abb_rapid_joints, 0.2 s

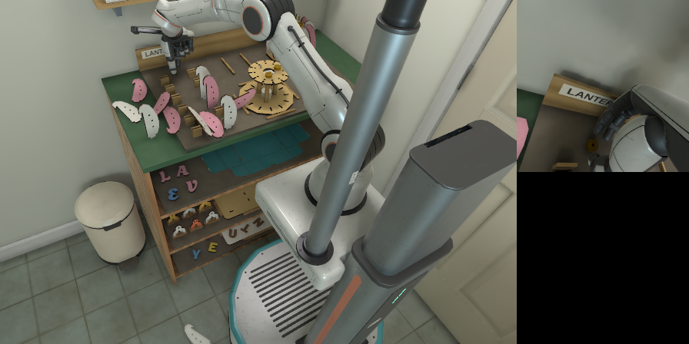R joints -18 49 67 -51 48 55, 838 170 914, 0 0 -100, 91 -42 0, 31, tips 22 39 176, 34 92 178, 9 92 178, -14 57 94, -30 55 84. Torso joints 533. Base. Camera -336 526 1699, 55 -37 -75, -49 -87 7
MoveAbsJ [-17.6,49.2,67.4,-50.6,47.5,54.6], vmax, fine, tool0;
g_MoveTo 31.5;
Set_thumb [21.6,38.9,176.2];
Set_index [33.5,91.5,177.9];
Set_middle [9.0,91.8,177.7];
Set_ring [-13.6,57.2,93.5];
Set_little [-30.5,55.4,84.2];
Set_torso [533.0];
Set_base [0.0,0.0,0.0];

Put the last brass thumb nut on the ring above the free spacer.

MoveAbsJ [-17.6,49.7,67.0,-50.6,47.4,54.7], vmax, fine, tool0;
g_MoveTo 21.2;
Set_thumb [21.7,43.5,175.8];
Set_index [33.5,88.9,177.4];
Set_middle [9.0,89.0,177.3];
Set_ring [-14.6,57.2,93.0];
Set_little [-30.2,55.4,84.1];
Set_base [0.1,-0.1,0.0];
